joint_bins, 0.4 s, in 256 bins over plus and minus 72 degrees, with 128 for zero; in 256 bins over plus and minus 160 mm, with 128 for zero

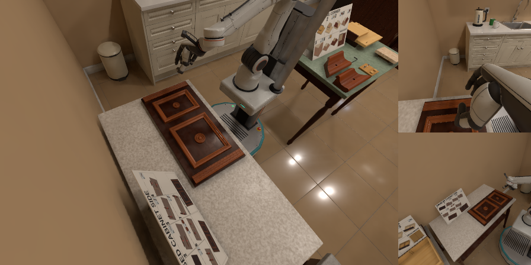R joints 9 -19 134 -63 68 126, 448 -210 202, 52 -13 -85, -48 -86 -16, 27, tips 24 33 155, 23 100 157, 9 62 105, -14 57 94, -30 55 85. Torso joints 455. Base. Camera 907 449 873, -38 -35 -86, -76 64 7

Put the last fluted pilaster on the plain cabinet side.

123 118 138 124 128 144 50 128 128 128 128 128 128 128 128 128 128 128 128 128 128 128 128 128 128 128
